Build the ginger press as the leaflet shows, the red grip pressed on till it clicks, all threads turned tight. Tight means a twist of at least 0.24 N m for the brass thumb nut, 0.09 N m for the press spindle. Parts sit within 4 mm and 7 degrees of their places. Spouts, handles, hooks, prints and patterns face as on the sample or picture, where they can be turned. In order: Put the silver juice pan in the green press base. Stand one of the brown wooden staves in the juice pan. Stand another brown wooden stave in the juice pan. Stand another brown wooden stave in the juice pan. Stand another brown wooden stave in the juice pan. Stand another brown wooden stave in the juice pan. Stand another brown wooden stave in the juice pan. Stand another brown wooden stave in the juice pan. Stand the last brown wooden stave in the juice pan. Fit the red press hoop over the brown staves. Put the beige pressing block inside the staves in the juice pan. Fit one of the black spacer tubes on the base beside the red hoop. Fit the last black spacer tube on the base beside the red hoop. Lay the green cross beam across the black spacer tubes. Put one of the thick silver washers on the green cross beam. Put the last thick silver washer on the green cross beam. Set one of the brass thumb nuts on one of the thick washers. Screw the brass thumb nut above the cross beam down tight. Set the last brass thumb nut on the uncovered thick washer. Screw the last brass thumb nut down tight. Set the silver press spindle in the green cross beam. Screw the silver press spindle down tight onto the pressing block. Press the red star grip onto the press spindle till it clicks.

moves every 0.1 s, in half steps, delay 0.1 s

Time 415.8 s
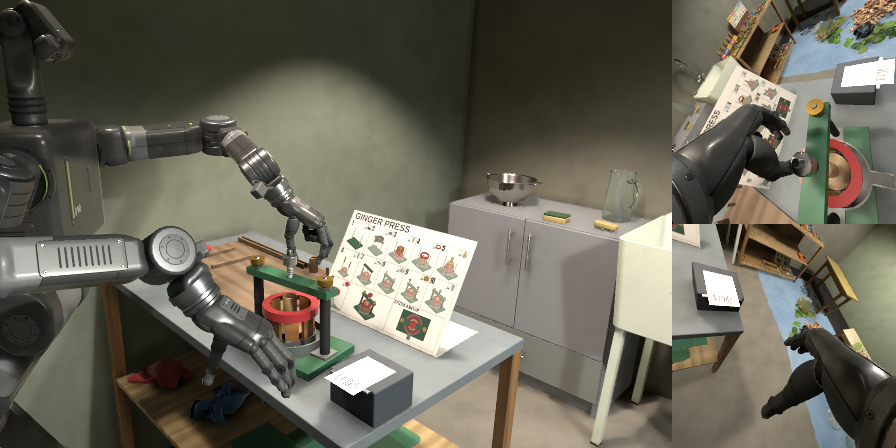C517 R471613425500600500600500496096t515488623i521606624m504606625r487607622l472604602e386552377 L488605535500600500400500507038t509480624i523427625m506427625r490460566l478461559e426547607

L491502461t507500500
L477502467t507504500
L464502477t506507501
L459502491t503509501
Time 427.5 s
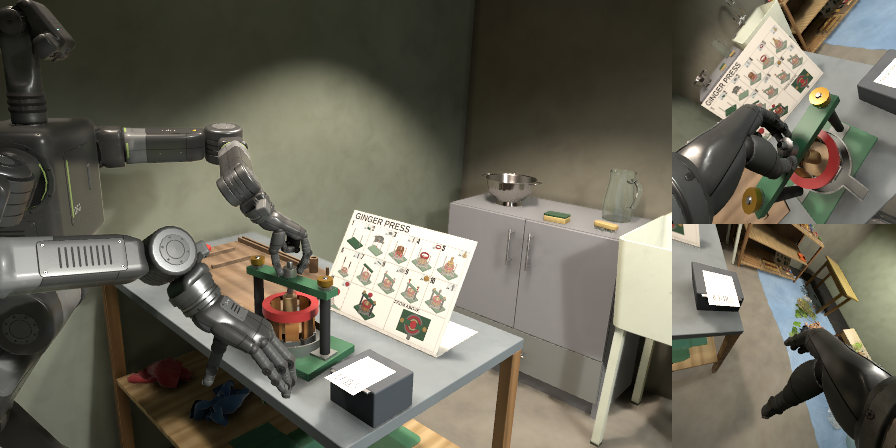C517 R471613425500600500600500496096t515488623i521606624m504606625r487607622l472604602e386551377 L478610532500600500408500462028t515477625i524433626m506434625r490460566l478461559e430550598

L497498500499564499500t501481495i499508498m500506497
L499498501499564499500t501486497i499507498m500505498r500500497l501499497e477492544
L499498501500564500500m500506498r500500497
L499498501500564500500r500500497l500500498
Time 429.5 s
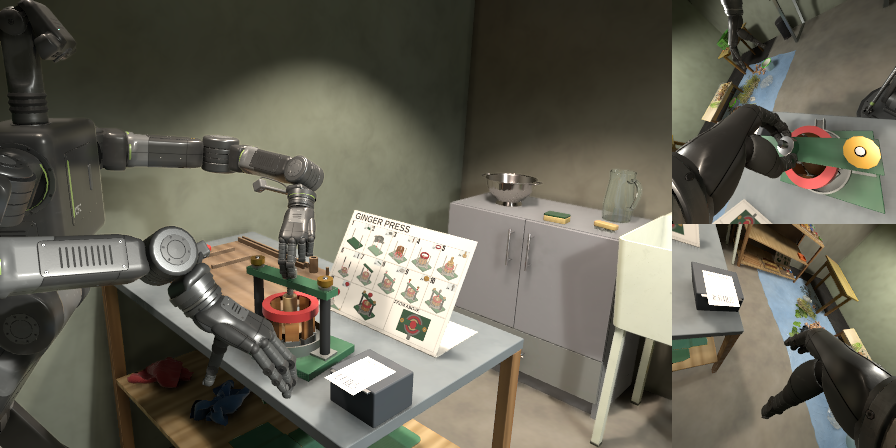C517 R472613425500600500600500496096t515488623i521606624m504606625r487607622l472604602e386551377 L478611532500600500510500600025t517473624i523433625m506435625r489457556l478458551e425559607

hold
Lt499490498i500506499m500504499
Lt501500500i500501500m500501500r500501500
L496494502t500501500i500499500m500499500r500501500
Lt500501500i500498500m500498500
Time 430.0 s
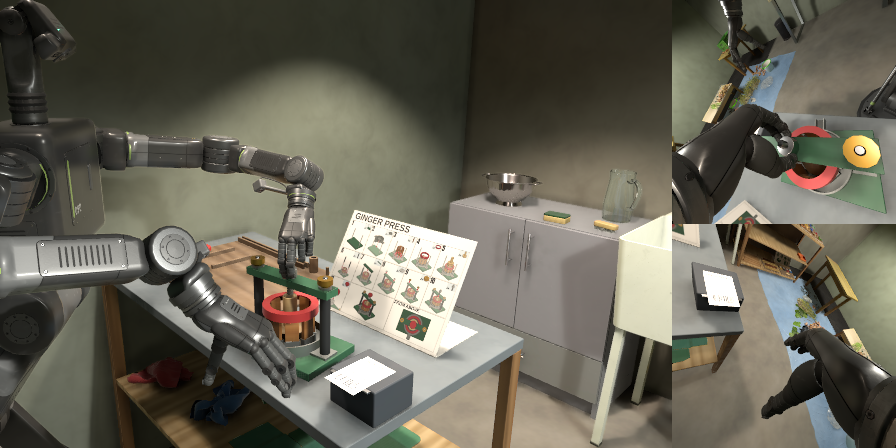C517 R471613425500600500600500496096t515488623i521606624m504606625r487607622l472604602e386551377 L478611532500600499510501599026t517474625i524433626m506434625r490457556l478458551e425559607

L497496503501480501500t500501500i500497500m500498500
L500500503501442501500t500502500i500497500m500497500e482472536
L499500504500416500500t500503500i500497500m500497500e474450550
L497498503499414499500m500497500
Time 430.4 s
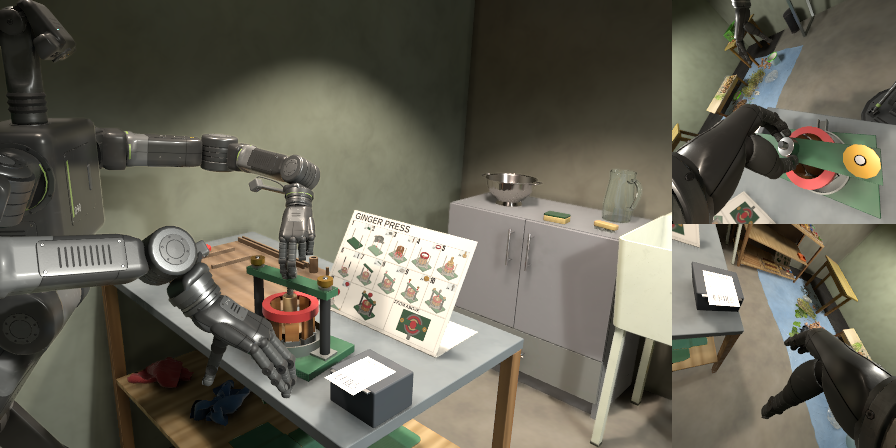C517 R471613425500600500600500496096t515488623i521606624m504606625r487607622l472604602e386551377 L478611532499600500494500600031t517477625i524430626m506432625r490458556l478458551e424557609

L497498503499422499500t499502500m500497500r500501502l500501501
L499498501500432500500i500499500r500502506l501502505
L497498500499456499500t499500500m501499500r500501505l501501504
Lt499500500l501502504
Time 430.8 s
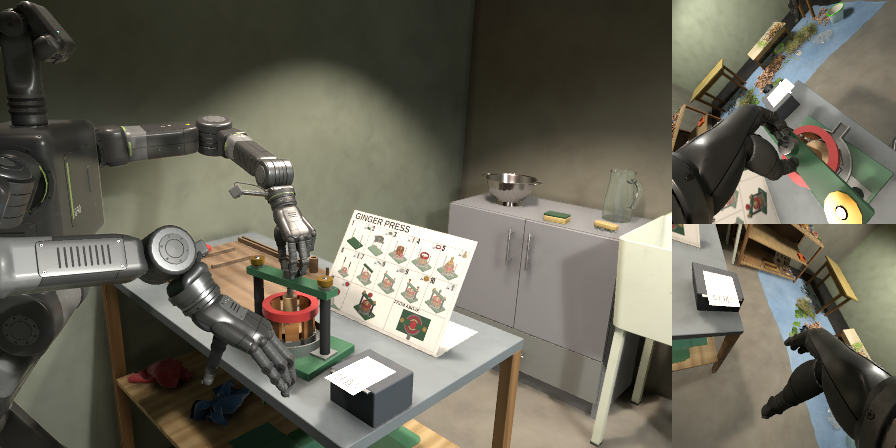C517 R471613425500600500600500496096t515488623i521606624m504606625r487607622l472604602e386552377 L478611532500600500444500583036t516479625i524428626m506428625r490459558l478459552e421547615

Lr500500502l501502503
L500498503r500500502
Lr500500502l500500502
L499498501501500501500t499494500i500506500m500505500r500500504l500499503
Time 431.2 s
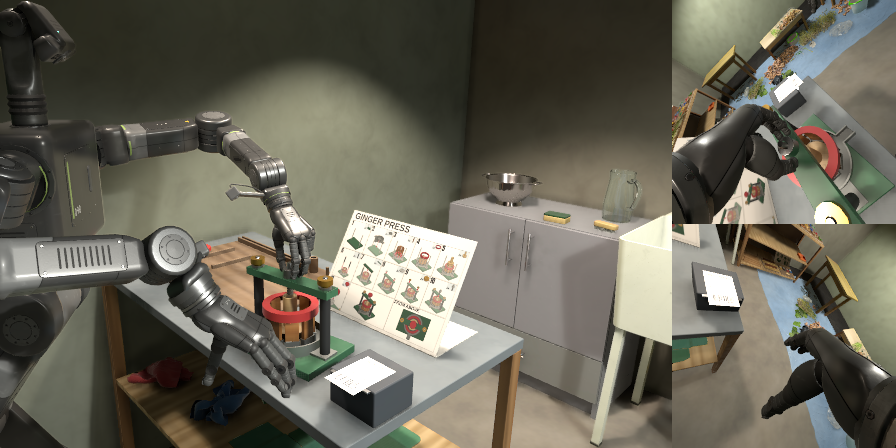C517 R471613425500600500600500496096t515488623i521606624m504606625r487607622l472604602e386552377 L478611532501600499437501578037t516479625i524427626m507428625r490460562l479462557e420545615

Ll500499502
L497498500m500505500
Lt500499500i500503500m500505500
L499500501499512501500i500501500m500505500
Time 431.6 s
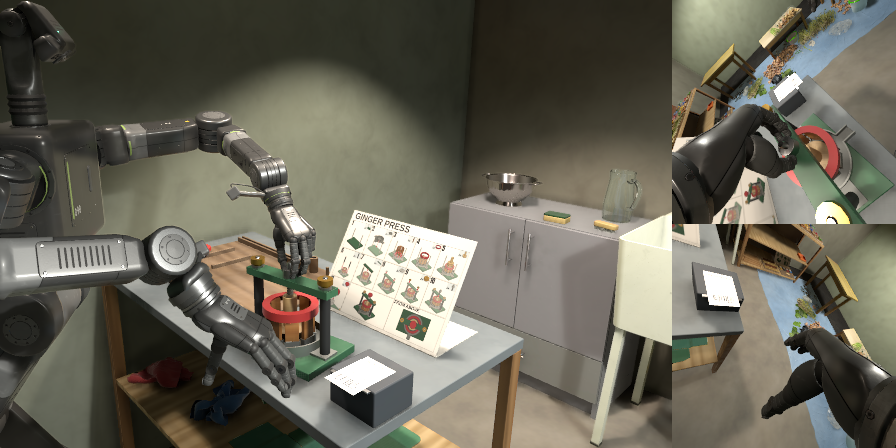C517 R471613425500600500600500496096t515488623i521606624m504606625r487607622l472604602e386552377 L478611532500600500437500578028t515475625i524432626m507432625r490460566l479461560e421545615

L499500501499532501500t501494498i500503499m500502499
L499500501500550500500t501486497i499506498m499504498r500500497l500499498e506526494
L496498502500556500500t501483496i499508498m499505498l501500497
L497498500500558500500m500505498r500500497l501499497
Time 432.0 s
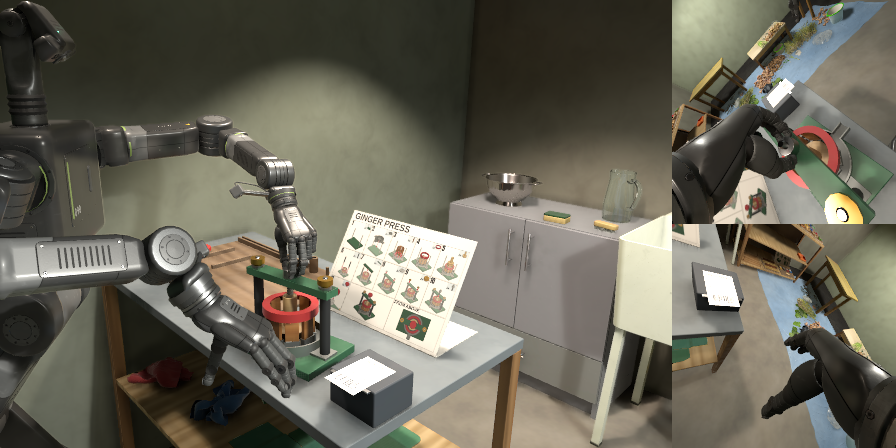C517 R471613425500600500600500496096t515488623i521606624m504606625r487607622l472604602e386553377 L478611532500600500456500590026t517474624i524433625m506434625r490459565l478461559e422550614

L499498501500558500500t498483496i499509498m500506498r500500497l501499497
L499498501500558500500t497482495m501507497r500500497
L499498501500558500500t496480494i499510497m500508497l500500498e519516463
L497498500499546499500r500500497l500500498
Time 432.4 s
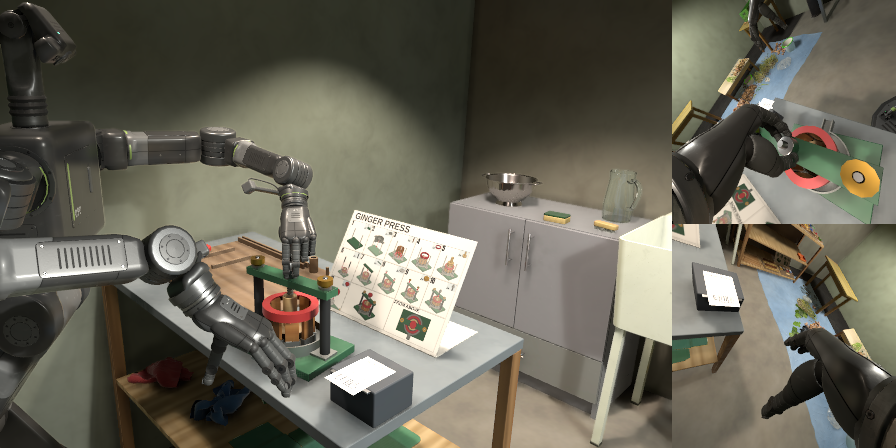C517 R471613425500600500600500496096t515488623i521606624m504606625r487607622l472604602e386552377 L478611532499600500489500599024t519473625i524433626m505434625r490459562l479460555e424555610

L500498503500526497500t493481494l500500498
Lr500499497l500499498
Lt491481494m501508497l500499498
hold
